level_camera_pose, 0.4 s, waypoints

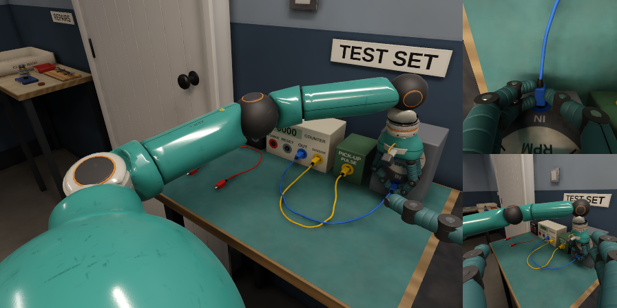R 243 229 284, -23 7 97, 97 -3 23, 126, tips 0 -75 146, 12 74 147, -12 74 147. L 359 463 604, 11 99 2, -70 6 71, 7, tips 0 13 144, 12 -12 146, -12 -11 146. Base. Camera 514, -2 51 86, 100 5 0
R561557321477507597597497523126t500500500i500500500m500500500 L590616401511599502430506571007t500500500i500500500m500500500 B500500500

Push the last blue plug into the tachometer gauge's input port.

R561557322477507597597497523126 L591616403512599502430507571000t500471483i500525487m500523488 B501500500
